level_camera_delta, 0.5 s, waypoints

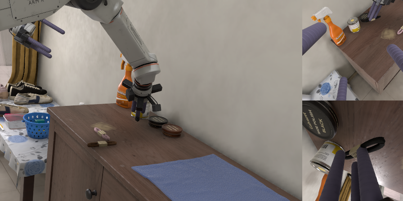R 17 449 1359, -1 84 54, 1 54 -84, 25. L -345 264 1465, 92 40 2, -2 10 -99, 116. Camera 1304, 4 28 96, 99 -15 0

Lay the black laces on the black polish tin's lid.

R543462495500537500496 L500500500500500500500
